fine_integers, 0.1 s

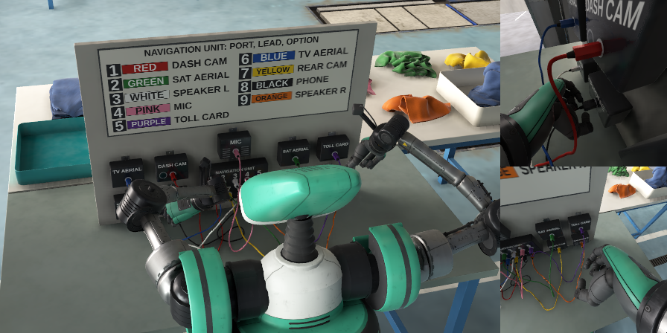R 462 -279 294, 11 53 -84, 79 -56 -25, 12, tips 17 28 106, 18 66 108, 6 43 75, -10 40 66, -21 39 59. L 653 172 58, 52 1 -85, 0 -100 -1, 13, tips 17 -27 106, 17 -67 108, 6 -44 75, -10 -40 66, -21 -39 59. Base. Camera -833 367 1272, 79 -23 -57, -25 -97 3
46249,-27940,29392,-23851,-11350,-4736,1164,1734,2809,10644,1760,6597,10792,584,4347,7481,-969,3982,6576,-2142,3944,5946,65293,17188,5818,-30082,0,-8519,1287,1746,-2738,10633,1732,-6694,10773,568,-4355,7529,-973,-4030,6611,-2128,-3882,5938,0,0,0

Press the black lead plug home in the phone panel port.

46214,-27914,29434,-23854,-11354,-4743,1221,1739,2733,10647,1755,6600,10786,579,4349,7525,-970,3983,6578,-2122,3933,5883,63814,17280,5978,-30081,-5,-8523,1266,1725,-2691,10675,1740,-6685,10751,554,-4394,7603,-975,-4037,6628,-2079,-3898,5911,14,-9,-3
